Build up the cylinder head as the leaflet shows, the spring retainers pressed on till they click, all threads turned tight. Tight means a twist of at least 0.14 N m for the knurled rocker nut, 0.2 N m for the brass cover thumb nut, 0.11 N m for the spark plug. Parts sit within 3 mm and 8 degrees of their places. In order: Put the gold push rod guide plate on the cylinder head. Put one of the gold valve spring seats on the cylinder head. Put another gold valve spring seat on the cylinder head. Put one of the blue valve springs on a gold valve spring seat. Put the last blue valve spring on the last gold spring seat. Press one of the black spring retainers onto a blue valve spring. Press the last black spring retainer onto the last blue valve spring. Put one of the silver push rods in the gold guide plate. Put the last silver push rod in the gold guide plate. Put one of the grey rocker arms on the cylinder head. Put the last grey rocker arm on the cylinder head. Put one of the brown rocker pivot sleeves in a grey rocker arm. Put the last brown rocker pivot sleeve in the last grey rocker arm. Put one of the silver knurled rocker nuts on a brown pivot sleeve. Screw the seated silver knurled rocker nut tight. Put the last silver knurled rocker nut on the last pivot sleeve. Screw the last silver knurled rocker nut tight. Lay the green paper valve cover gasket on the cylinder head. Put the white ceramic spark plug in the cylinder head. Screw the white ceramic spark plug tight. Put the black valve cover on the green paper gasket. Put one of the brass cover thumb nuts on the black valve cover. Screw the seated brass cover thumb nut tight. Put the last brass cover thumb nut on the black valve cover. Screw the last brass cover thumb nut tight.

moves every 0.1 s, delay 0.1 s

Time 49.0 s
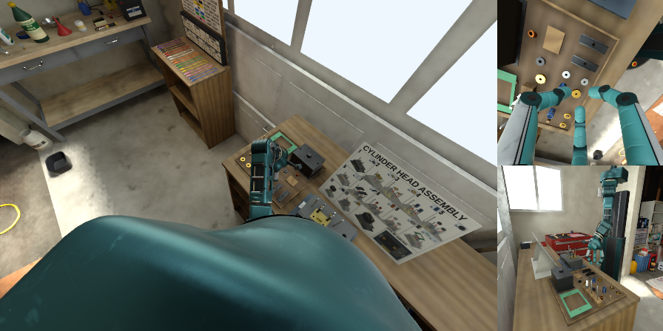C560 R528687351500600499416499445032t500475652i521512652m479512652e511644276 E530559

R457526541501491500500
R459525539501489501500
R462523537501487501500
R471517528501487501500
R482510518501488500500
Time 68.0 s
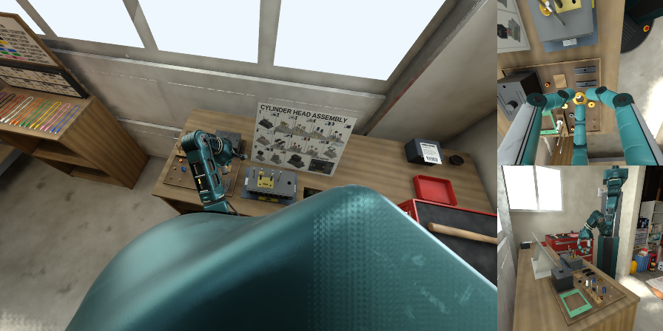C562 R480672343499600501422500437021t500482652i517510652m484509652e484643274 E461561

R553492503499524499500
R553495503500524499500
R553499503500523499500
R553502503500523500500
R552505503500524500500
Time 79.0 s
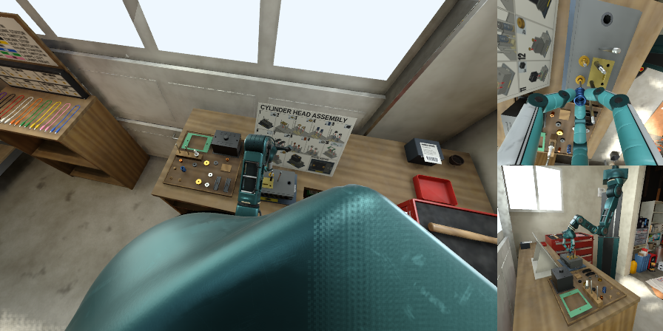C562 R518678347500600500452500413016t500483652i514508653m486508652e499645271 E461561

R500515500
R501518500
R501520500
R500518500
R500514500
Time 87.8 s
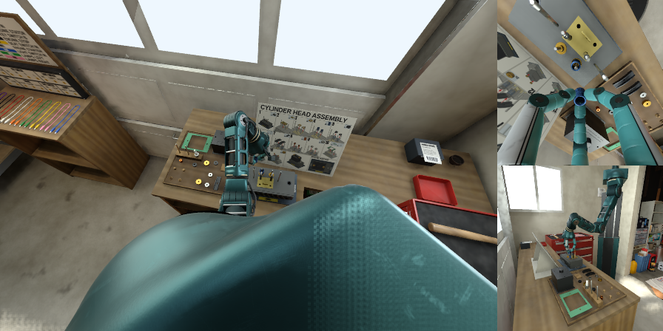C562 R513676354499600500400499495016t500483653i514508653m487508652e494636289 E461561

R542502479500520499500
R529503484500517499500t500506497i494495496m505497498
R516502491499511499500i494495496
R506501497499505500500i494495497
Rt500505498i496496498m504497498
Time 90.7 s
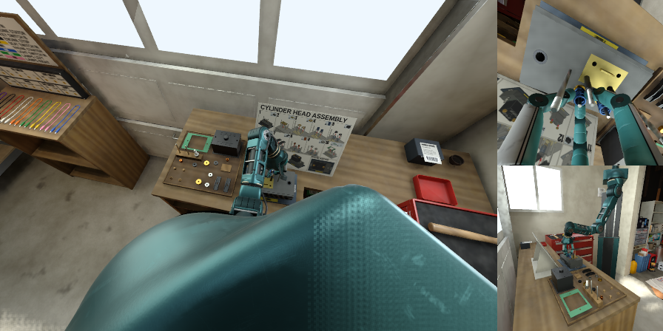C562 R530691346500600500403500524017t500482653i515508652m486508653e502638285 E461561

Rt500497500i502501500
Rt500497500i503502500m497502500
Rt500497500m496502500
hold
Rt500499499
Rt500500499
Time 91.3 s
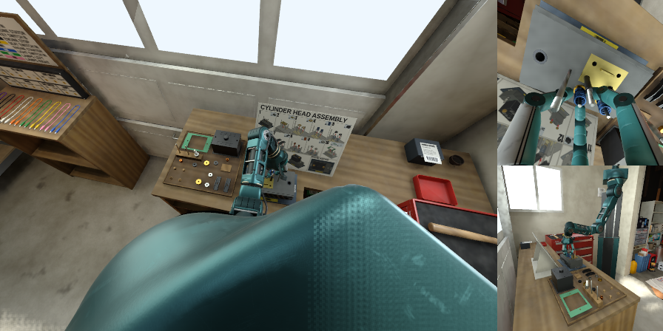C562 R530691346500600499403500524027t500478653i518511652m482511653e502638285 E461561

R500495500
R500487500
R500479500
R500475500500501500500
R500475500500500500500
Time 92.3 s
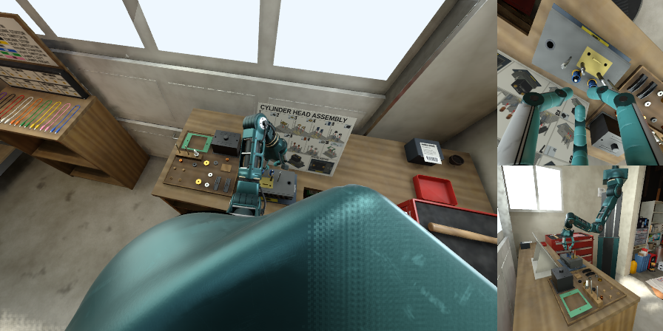C562 R524675349500600500401500510027t500478652i519511652m481511653e500637288 E461561

R453490525500480500500
R450490525500482500500
R447491523500484500500
R446492521500487500500
R443494518500489500500
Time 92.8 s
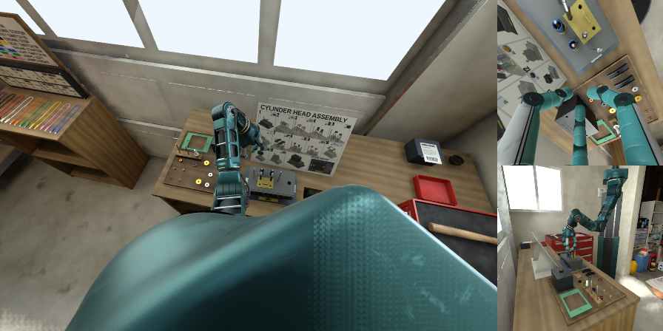C562 R499670361501600499403501477027t500478652i519511652m481511653e490633294 E461561

R441498515501491501500
R441501513501494501500
R443503511500495501500
R450504508500496500500
R464504505501497500500
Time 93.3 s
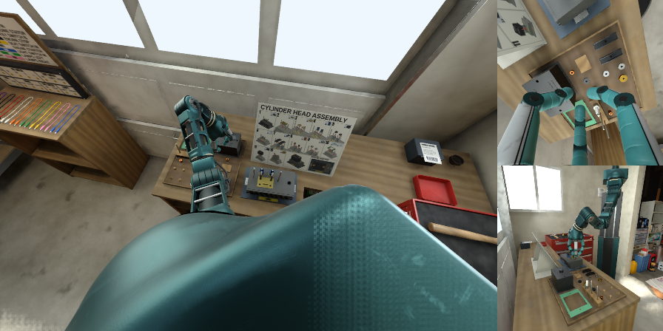C562 R469670368501600499407500464027t500478652i519511652m481511653e476625301 E461561

R479503503501498501500
R491501501
hold
hold
hold
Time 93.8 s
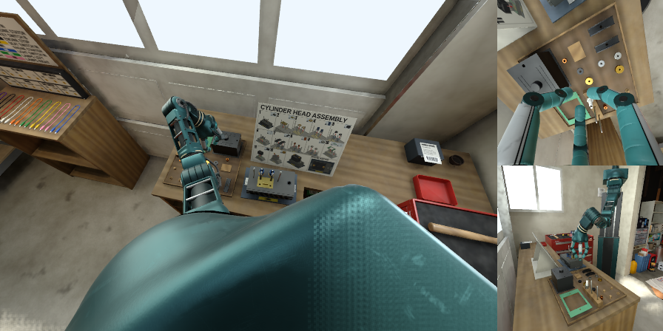C562 R461671370500600500407500462027t500478652i519511652m481511653e470621302 E461561

hold
R500501500
R500504500e500504500
R500510500e500510500
R500518500e500517500
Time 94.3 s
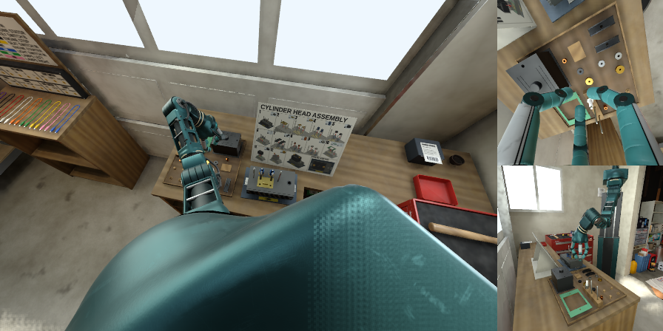C562 R461671370500600500407500462027t500478652i519511652m481511653e470621302 E461561

R500524500e500521500
R500527500e500522500
R500524500e500521500
R500521500e500520500
R500518500e500520500
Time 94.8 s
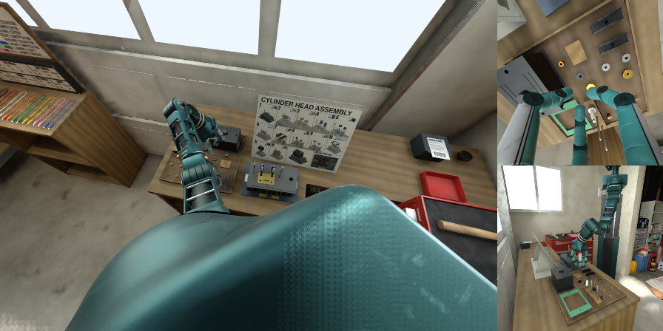C562 R461673369500600500407500462027t500478652i519511652m481511653e470620302 E461561

R500519500e500521500
R500520500e500521500
R500521500e500521500
R500520500e500521500
R500521500e500521500
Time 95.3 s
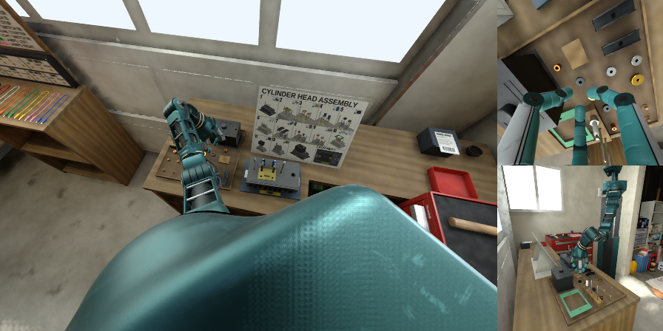C562 R461673370500600500407500462027t500478652i519511652m481511653e470620302 E461561

R500519500e500521500
R500513500e500519501
R500505500
hold
hold
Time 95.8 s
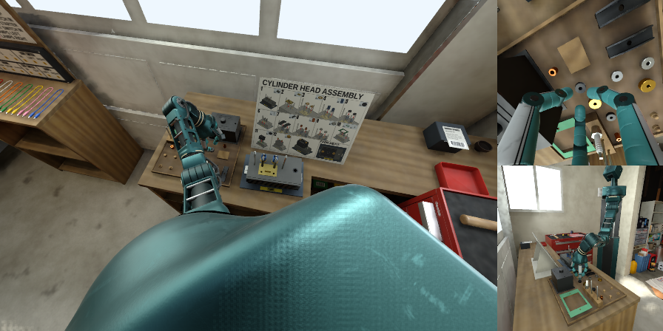C562 R461671370500600500407500462027t500478652i519511652m481511653e470621302 E461561

hold
hold
hold
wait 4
R500510499t500498500i502501500m498501500
R500519498i503502500
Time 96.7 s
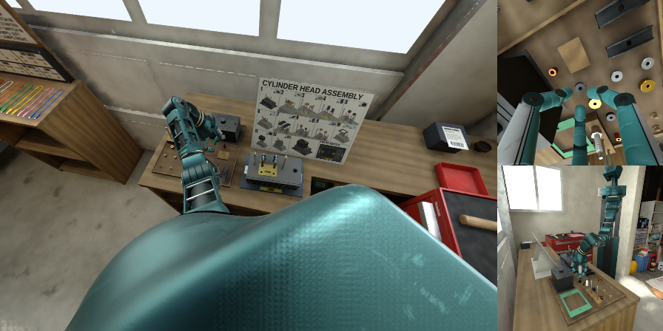C562 R461672370500600500407500462027t500478652i519511652m481511653e470621302 E461561

R500522498t500498500
R499518499500499500500
R500512500
hold
hold
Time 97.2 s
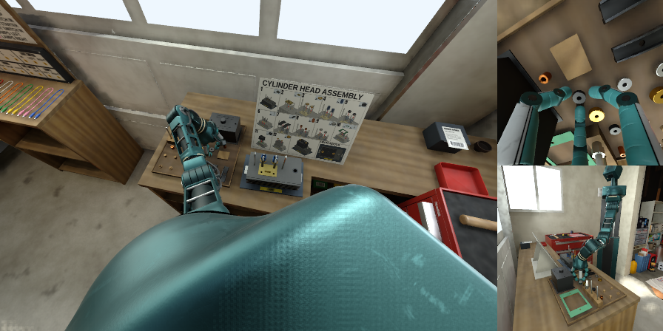C562 R461680369500600500408500461032t500476652i522512652m480512652e470622302 E461561

Rm499501500
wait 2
Rt500504500i496498500m504498500
hold
Rt500504500
R500502500t500504500i496498500m504498500
Rt500504500i496498500m504498500
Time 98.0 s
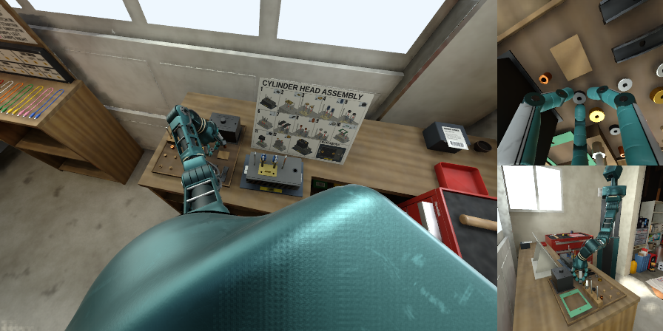C562 R461680369500600500408500461025t500480652i518511652m483510652e470622302 E461561

Rt500504500m504498500
Rt500502500i496498500m500500501
Rt500499500i496498500m499500500
Rt500503499i497498499m503498499
Ri498499499
R501496500500499500500
R503483499500497500500
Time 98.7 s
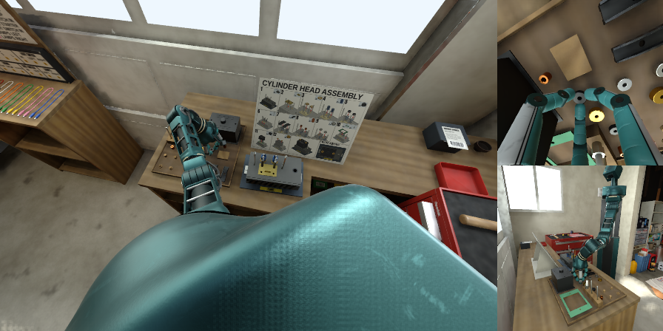C561 R461680369500600500408500461019t500482653i515509653m484509653e470622302 E461561

R512470497500494500500
R526462491500490500500
R539463487499488500500
R549466488499488500500
R554469490499488500500
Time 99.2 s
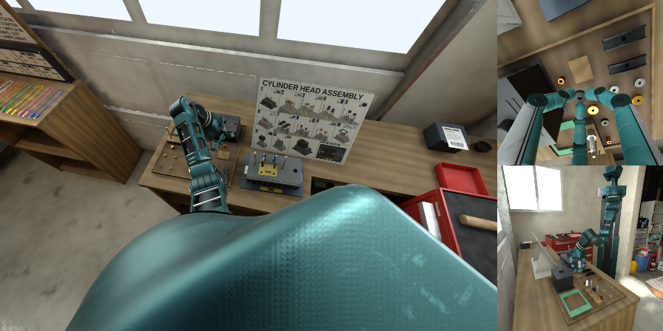C562 R470665366500600500414500449019t500482653i515509653m485509653e476628298 E461561

R555470492500487500500
R554473490500486499500
R554476484500486499500
R552481477499485500500
R549486471499485500500
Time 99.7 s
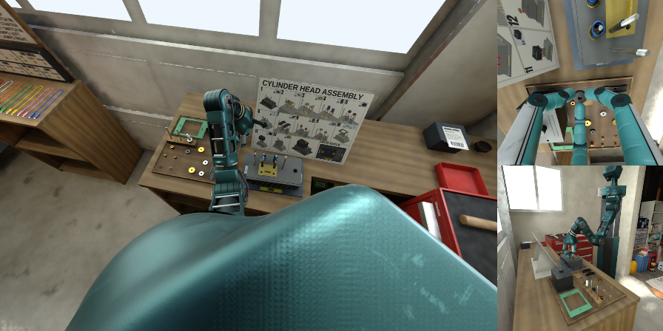C562 R499650360500600500428500430019t500482653i515509653m485509653e491632295 E461561

R540491471500487499500
R529494476500491499500
R517497486500494500500
R507499494
R501500499499500500500
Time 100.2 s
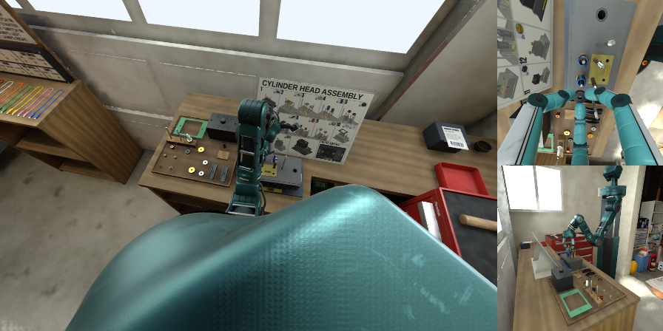C562 R517646348500600501444501417019t500482653i515509653m485509653e501637289 E461561

hold
hold
hold
R500505500
R499511500
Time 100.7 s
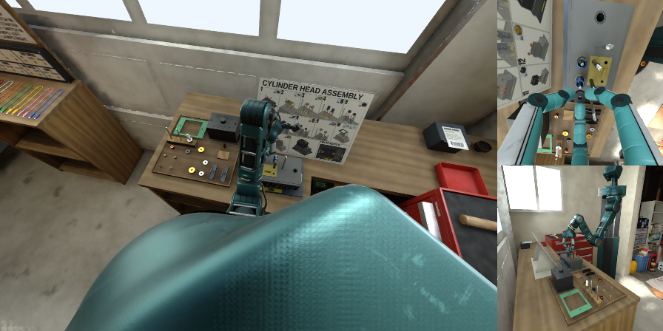C562 R518646347500600500444500417019t500482653i515509653m485509653e501636289 E461561

R499515500
R499515500
R500514500
R500514500
R500512500
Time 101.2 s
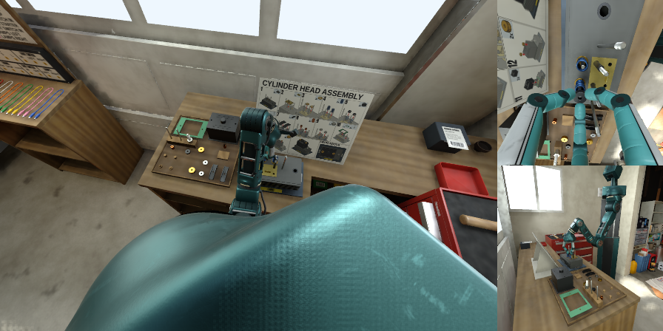C562 R517652347500600499444500417019t500482653i515509653m485509653e501639284 E461561

R500511500i497498498m503498498
R499508500
hold
R500504500
hold
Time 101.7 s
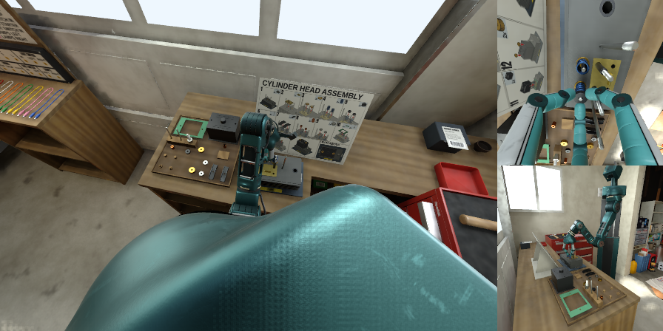C562 R517656347500600500444500417018t500483653i516509652m486508651e500640282 E461561

hold
hold
Rt500508497i489494495m509495497
Rt500516492i480488488m518490490
Rt500523487i471483480m527485482
Ri471483479m527485481
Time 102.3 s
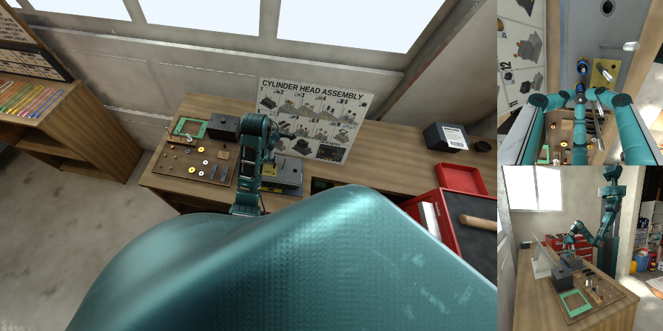C562 R518657347500600500444500417017t500483652i516509652m486508652e500640282 E461561

R500502500
R500503500i470483479m526486482
R500504500i471483479m526486482
R500505500
R500507500
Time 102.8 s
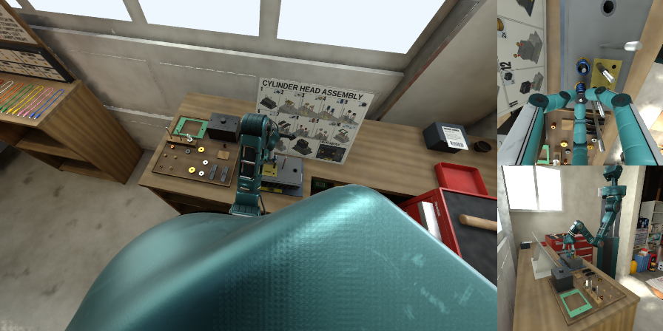C561 R518657348500600500444500417015t500485651i516509652m488507651e500640282 E461561

R500508500
R499509499i471483480m526487483
R499510499m526487483
Rm526487483
Rt500521488m526485481
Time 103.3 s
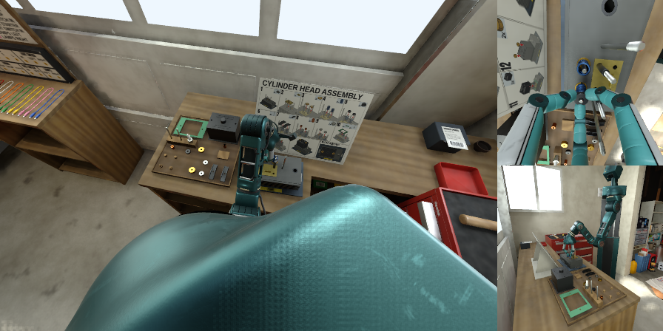C561 R518658348500600501444501417015t500485651i516509652m488507651e500641282 E461561

hold
hold
R500501501500500500500
hold
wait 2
R500500500
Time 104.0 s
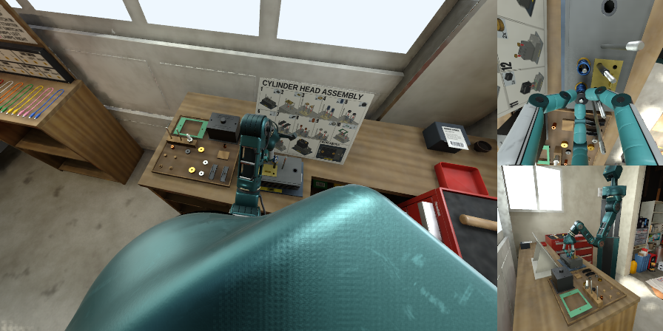C561 R518657348501600501444501417015t500485651i516509652m488507651e500641282 E461561

hold
hold
hold
R500500500
hold
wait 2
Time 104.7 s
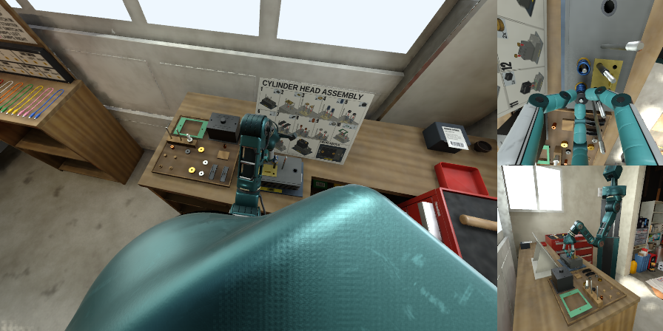C562 R518657348501600501444501417015t500485652i516509652m487507651e500641281 E461561

Rt500517491i476486485m521488486
Rt500507497i490494496m509495496
Rt500499500i500500501m499500500
Rt500499500i501500500
Rt500498499i501501499m499501499
Rt500498499i502501499m499501499
Rt500498499i502501499m498501499
Rt500498500m498501500
hold
R500496499499500500500t500498501m498501501
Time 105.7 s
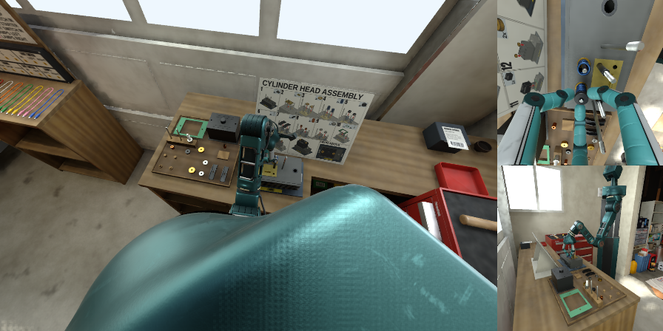C562 R518657348500600501444501417023t500481651i519511652m484509651e500641281 E461561

R499491499t500498501m497501501
R499483500t500498501i500500501
R499477500m498501501
R497476503500499500500
R492479508t500499500
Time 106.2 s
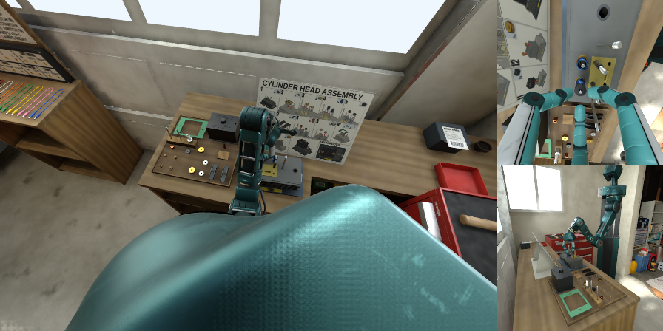C562 R517649347501600500444500417027t500479652i520511653m481511652e501639285 E461561

R479486519500500500500
R465493530500502500500
R454499534500504500500
R447503531500506500500
R443508522500508500500
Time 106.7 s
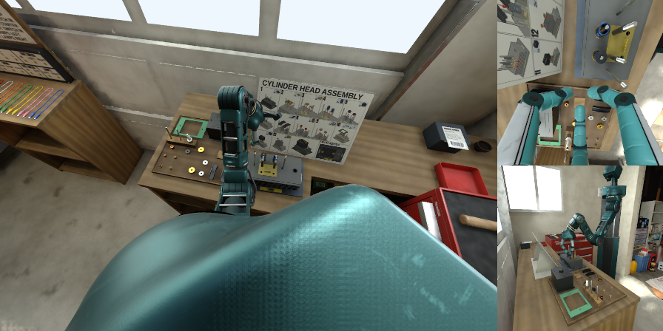C562 R504645358500600500442500419028t500478652i520511653m481511652e494632296 E461561

R441511514500510500500
R441515507501511501500
R441517502501511501500
R441518499501511500500
R441517499500512500500
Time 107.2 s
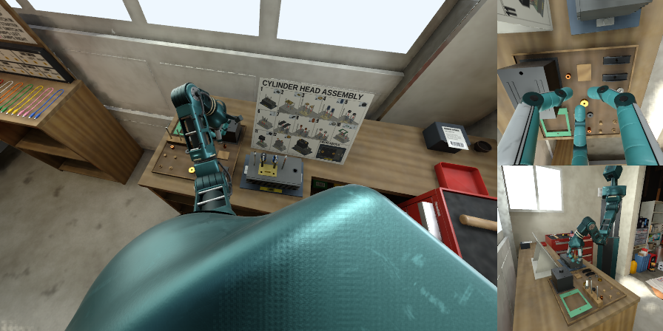C562 R473651365500600500429500430028t500478652i520511653m481511652e478627299 E461561

R441518499500512500500
R442519499500511500500
R445523500501511501500
R451526501501510501500
R466527501500508501500
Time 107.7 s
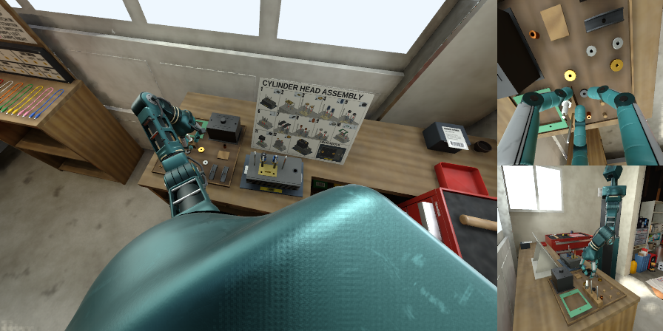C562 R440663365501600500415501448028t500478652i520511653m481511652e461618301 E461561

R483524500500505501500
R495516500
R499506500
hold
hold
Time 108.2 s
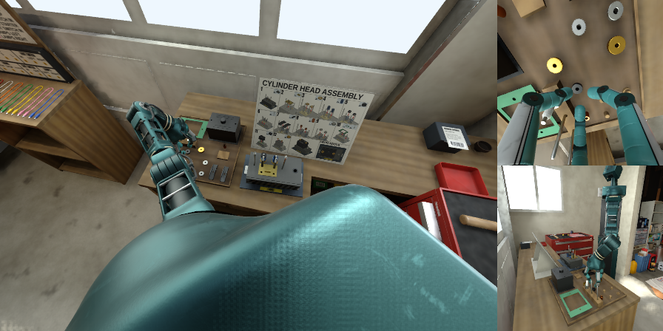C562 R433671365500600500412500453028t500478652i520511653m481511652e455611303 E461561

hold
R500510501500501499500t500497500i503502500m497502500
R500519501
R500522500
R500518500
R500511500
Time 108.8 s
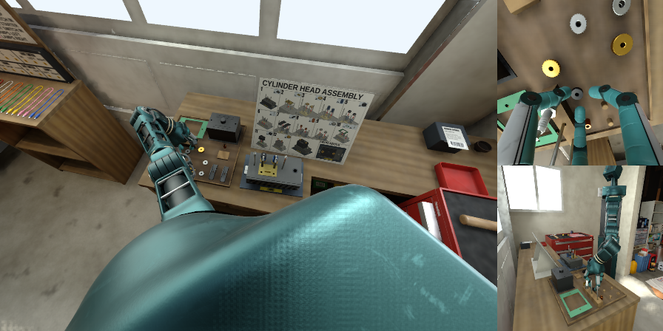C562 R433677365501600500411501454034t500475652i522513653m478512652e454609304 E461561

R500504501
hold
hold
hold
R500502500t500504500i496498500m504498500
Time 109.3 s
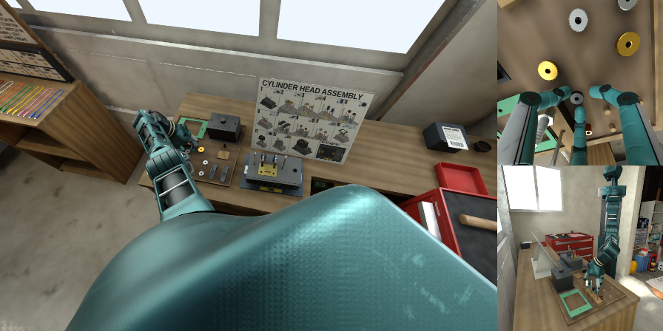C562 R433680366501600500411501454034t500475652i523513652m478513652e453608305 E461561

hold
Rt500504500
Rt500504500i496497500m504498500
Rt500504500i496498500m504498500
Rt500504500i496498500m504498500
Rt500499500i496498500m499500500
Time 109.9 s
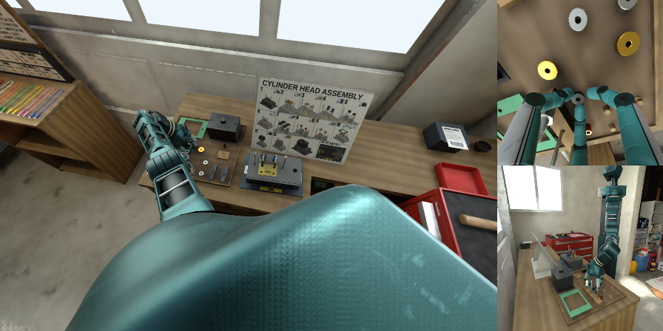C562 R433680366500600500411500454024t500480652i518510652m483510652e453608305 E461561

Ri496498500
Ri496498500
Ri496498500
Ri496498500
Ri496498500
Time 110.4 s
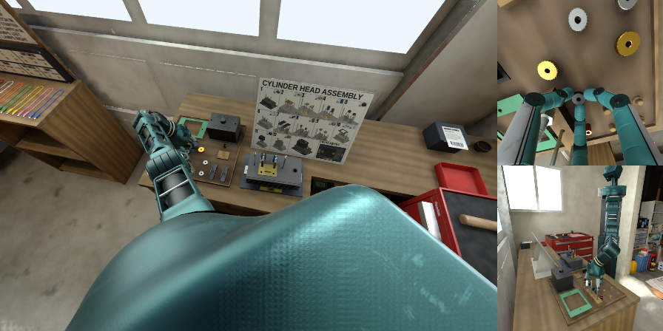C561 R433680366500600500411501454021t500479652i513508652m482510652e453608305 E461561

Rt500502499i498499499m502499499
Ri498499499m503498499
Rt500503499
hold
R501495500
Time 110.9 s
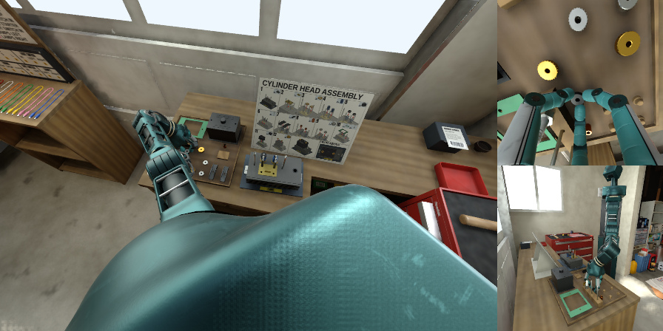C562 R433680366500600500411500454018t500481652i512507652m483510652e453608305 E461561

R503484500500499500500t500501500
R510474499500497500500i498499499
R521471496499494500500
R531471494499493500500
R542473493500492500500
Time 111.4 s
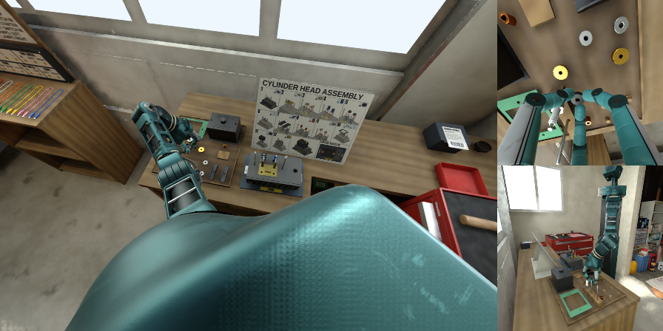C562 R439670365500600500414500449019t500481652i512507652m483510652e458616301 E461561

R551474493500491500500
R556477493499491500500
R558478495499492499500
R558481496500493499500
R558482497500493499500
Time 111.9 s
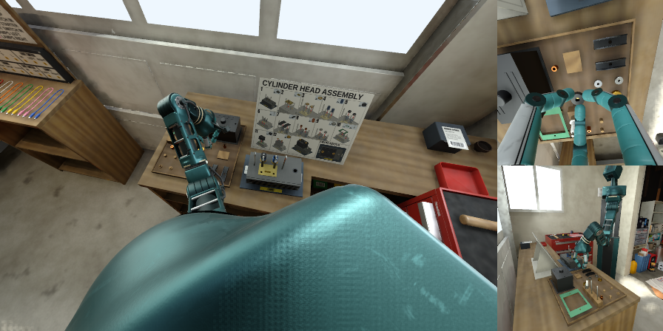C562 R466657362500600500423500437019t500481652i512507652m483510652e473628296 E461561

R558484497499493500500
R558486495499494500500
R559488490500495499500m503499499
R558489486500495499500m503499499
R556489482500496500500m503499499
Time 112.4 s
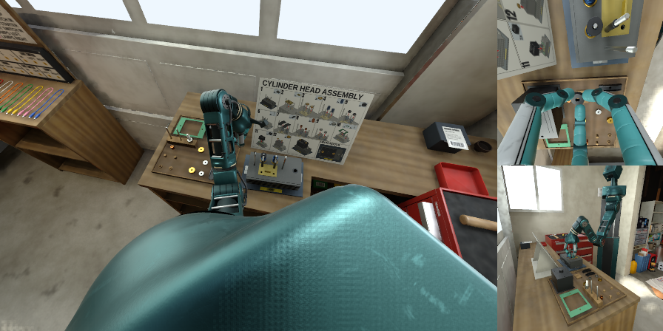C562 R497649358500600500430500429019t500481652i512507652m483510652e488632294 E461561

R554491479500496500500m503499499
R553492478500496500500m503499499
R550493478500497499500m503499499
R539494482500498499500m503499499
R526496487499498500500m503499499
